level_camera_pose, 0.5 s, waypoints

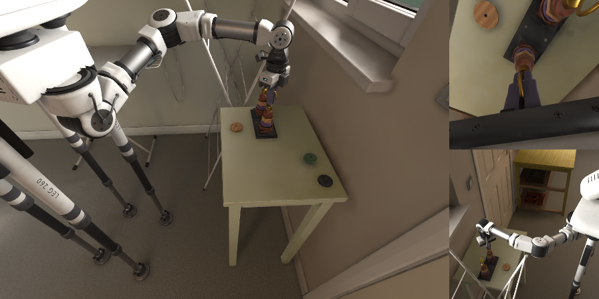R 163 425 649, 0 100 0, 69 0 72, 4. Base. Camera 580, -1 73 69, 100 2 0
R541606412500600500569500572004 B500500500

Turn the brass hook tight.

R541607412500600500596500471001
